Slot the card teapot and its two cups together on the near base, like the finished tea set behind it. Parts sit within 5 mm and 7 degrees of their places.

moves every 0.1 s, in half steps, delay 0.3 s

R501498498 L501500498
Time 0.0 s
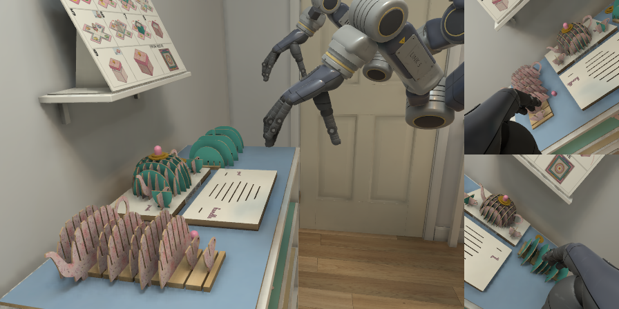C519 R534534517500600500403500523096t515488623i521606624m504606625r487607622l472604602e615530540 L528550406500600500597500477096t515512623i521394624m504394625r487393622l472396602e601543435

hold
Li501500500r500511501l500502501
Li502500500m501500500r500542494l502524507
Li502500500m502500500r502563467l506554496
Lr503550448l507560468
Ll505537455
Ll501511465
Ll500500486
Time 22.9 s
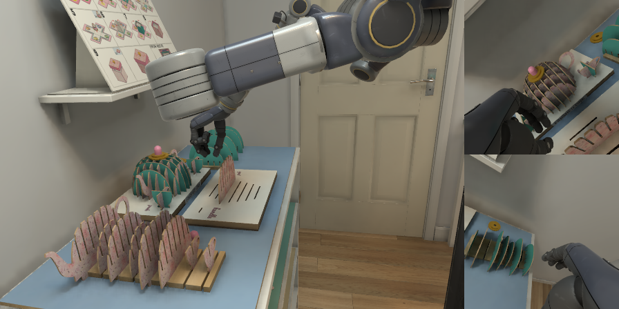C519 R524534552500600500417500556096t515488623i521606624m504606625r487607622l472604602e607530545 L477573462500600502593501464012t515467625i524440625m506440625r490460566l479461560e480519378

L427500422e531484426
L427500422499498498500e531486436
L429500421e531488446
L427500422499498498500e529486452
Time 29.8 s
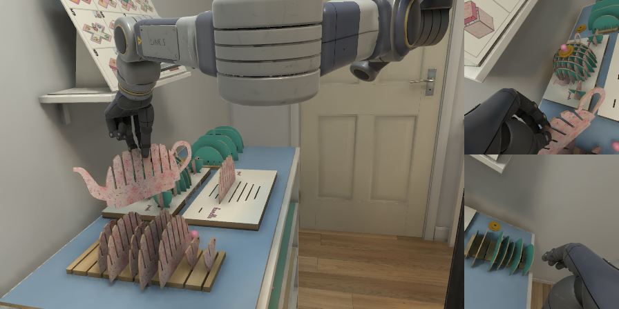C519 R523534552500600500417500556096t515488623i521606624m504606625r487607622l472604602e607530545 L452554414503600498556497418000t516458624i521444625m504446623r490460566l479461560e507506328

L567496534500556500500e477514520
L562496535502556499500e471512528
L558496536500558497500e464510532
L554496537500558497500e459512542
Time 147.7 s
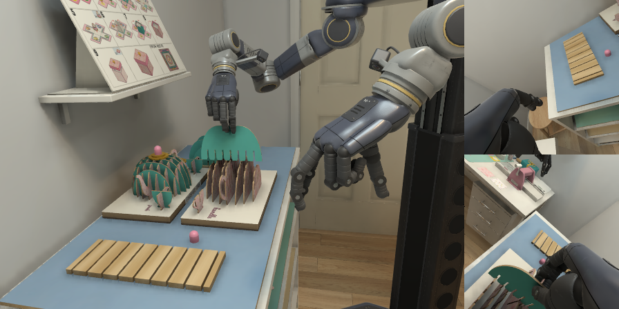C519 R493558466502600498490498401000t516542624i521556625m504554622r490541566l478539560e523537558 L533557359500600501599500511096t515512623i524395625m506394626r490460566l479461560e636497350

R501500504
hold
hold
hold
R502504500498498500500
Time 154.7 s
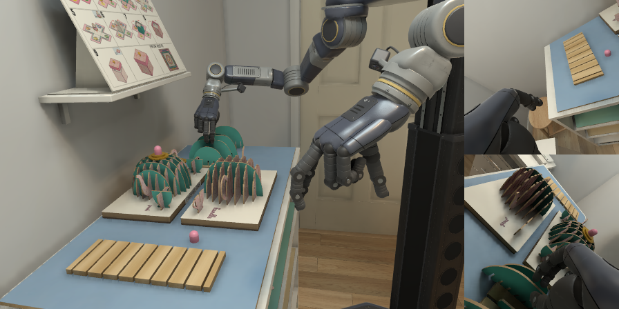C519 R472586538488599503487501401012t515533624i524561625m506560626r490541566l478539560e552545577 L533557359500600501599500511096t515512623i524395625m506394626r490460566l479461560e636497350

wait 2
Rt500507499i498495498m499494497
hold
Rt501507499i498495499m499494497
Rt501507499i499496499m499495497
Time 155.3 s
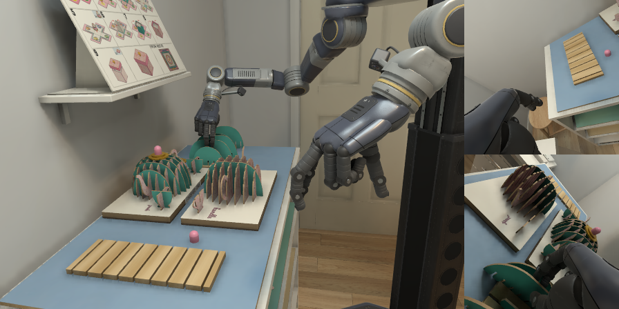C519 R472588538488599503487501401012t515533624i524561625m506560626r490541566l478539560e553545577 L533557359500600501599500511096t515512623i524395625m506394626r490460566l479461560e636497350

Rt501507499m499495497
Rt501508499i499495499m500494497
Rt501510497
Rt502514495i499495498
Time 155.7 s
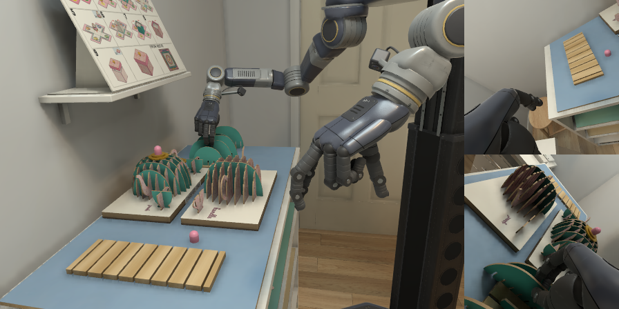C519 R472588538488599503487501401000t516540624i522556624m505554622r490541566l478539560e553545577 L533557359500600501599500511096t515512623i524395625m506394626r490460566l479461560e636497350

Ri499494498m500494497
Rt501514494
hold
hold
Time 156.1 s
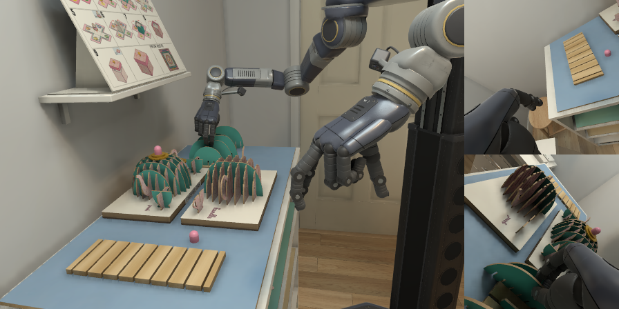C519 R472588538488599503487501401000t516541624i521555624m504554622r490541566l478539560e553545577 L533557359500600501599500511096t515512623i524395625m506394626r490460566l479461560e636497350

R502478500
R502454500
R502426500
R502410500
R502418500e482460517
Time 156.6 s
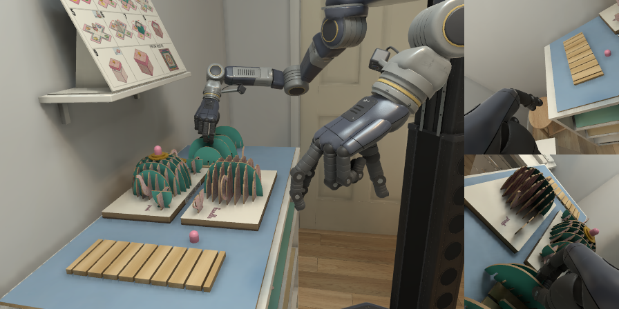C519 R472585538488599503487501401000t515541624i520555625m504553622r490541566l478539560e553545577 L533557359500600501599500511096t515512623i524395625m506394626r490460566l479461560e636497350

R502440500
R502468500
hold
R502498500
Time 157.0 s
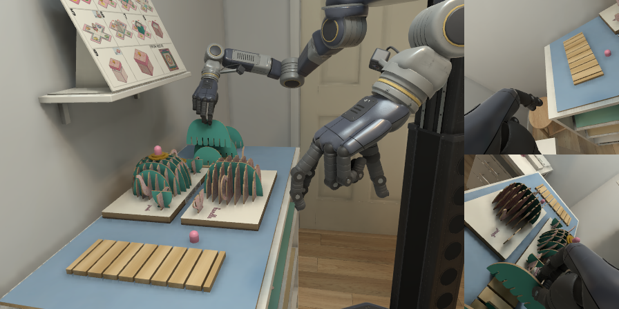C519 R472568538488599503487501401000t515541624i520556625m504553622r490541566l478539560e550538580 L533557359500600501599500511096t515512623i524395625m506394626r490460566l479461560e636497350

hold
hold
hold
R502500502
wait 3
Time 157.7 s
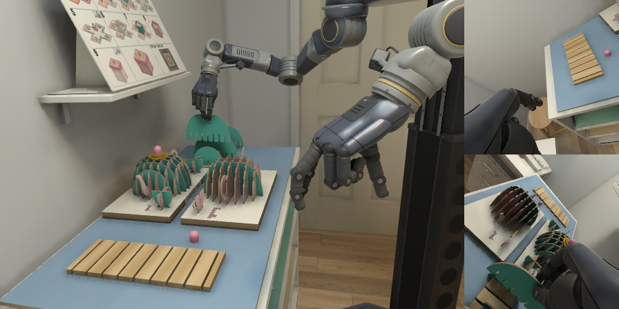C519 R472566538488599503487501401000t515541624i520556625m504553622r490541566l478539560e549536581 L533557359500600501599500511096t515512623i524395625m506394626r490460566l479461560e636497350

R510488484
R519478461500498500500
R527474434
R534476411498498498500e487500493
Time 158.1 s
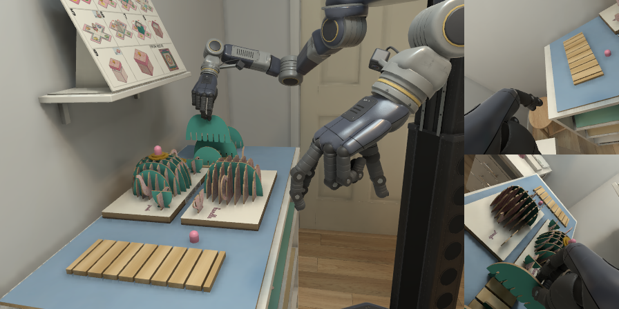C519 R472565538488599503487501401000t515541624i520555625m504553622r490541566l478539560e549536581 L533557359500600501599500511096t515512623i524395625m506394626r490460566l479461560e636497350

R540478400498496498500e481498492
R541478398498496498500e474498488
R541478398e467498482
R541478398498498498500e462494479
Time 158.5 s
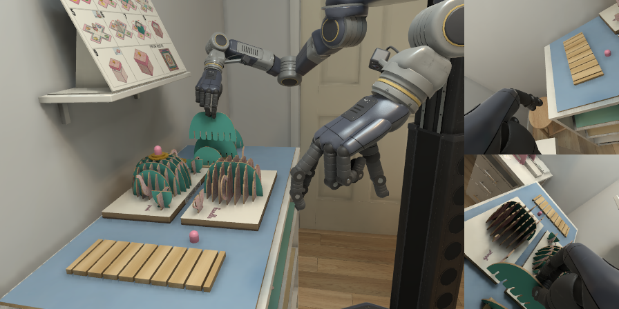C519 R478560522489599502488501401000t515541624i520556625m504553622r490541566l478539560e548536580 L533557359500600501599500511096t515512623i524395625m506394626r490460566l479461560e636497350

R540478400498496498500
R539478400
R538484402498498500500
R537496408498498498500e453492463
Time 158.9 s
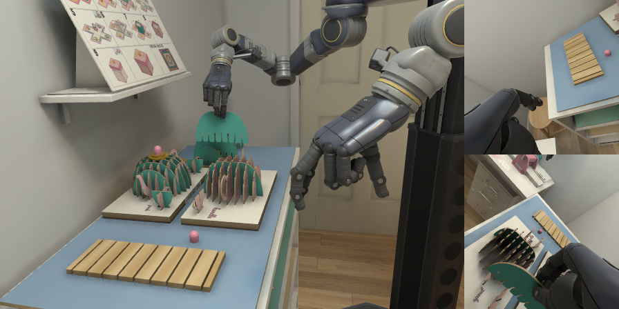C519 R487556500490600502491501400000t515541624i520556625m504553622r490541566l478539560e541535577 L533557359500600501599500511096t515512623i524395625m506394626r490460566l479461560e636497350

R526518436498498498500e473502474
R515532469
R508524492
R504508501
